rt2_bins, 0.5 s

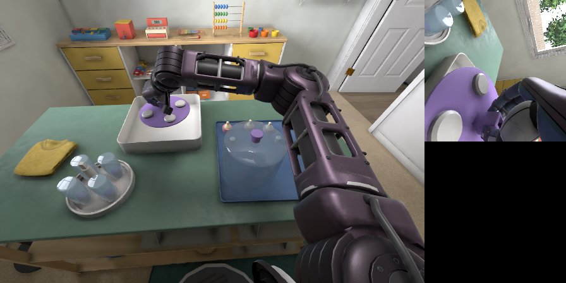R 597 -71 235, 39 -32 -87, 63 77 0, 16, tips 13 27 104, 18 55 105, 3 56 105, -11 51 102, -23 52 92. Base. Head -24 47. Camera 125 -34 545, 62 -27 -73, -40 -92 0

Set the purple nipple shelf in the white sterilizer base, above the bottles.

0 112 221 120 128 129 166 251 128 128 128 128 128 128 128 128 128 128 128 128 128 128 128 128 128 128 128 128
